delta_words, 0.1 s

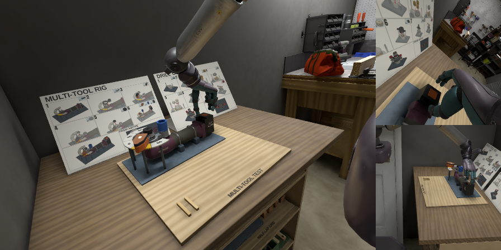R 39 245 696, 0 100 0, 77 0 64, 59, tips 15 10 124, 23 84 126, 6 83 126, -10 41 59, -22 40 54. Base. Camera 373, -5 40 92, 99 12 0

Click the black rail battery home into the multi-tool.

R right 14 up 42 near 30 tipaway 0 open 15t500492500i501507500m501508500r500498504l501500502 B500500500
